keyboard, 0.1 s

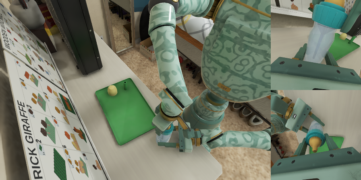R 105 556 229, 1 100 2, -72 2 -69, 58. L 103 644 221, -97 21 11, 11 0 99, 56. Base. Camera 692, -1 81 59, 100 1 0

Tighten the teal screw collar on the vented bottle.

R> z10 L> x10
